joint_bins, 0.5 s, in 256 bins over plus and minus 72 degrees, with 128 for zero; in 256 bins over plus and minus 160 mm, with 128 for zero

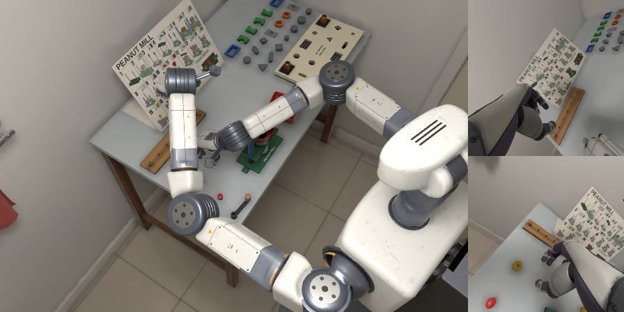R joints 86 11 -101 83 51 -65 77, 619 49 111, 0 0 -100, 99 14 0, 38, tips 15 21 125, 24 74 126, 6 73 125, -10 40 66, -21 39 60. L joints 82 11 -55 62 51 -81 21, 728 42 302, 0 1 -100, -94 33 0, 15, tips 15 -25 125, 15 -68 125, 6 -43 74, -10 -40 66, -21 -40 59. Torso joints 743. Base. Camera 45 480 1268, 38 -36 -85, -71 -70 -2

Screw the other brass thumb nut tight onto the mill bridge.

118 118 123 107 132 156 99 101 128 128 128 128 128 128 128 128 128 128 128 128 128 128 128 128 128 128 128 128 128 128 41 128 128 128 128 128 128 128 128 128 128 128 128 128 128 128 129 128 128 128
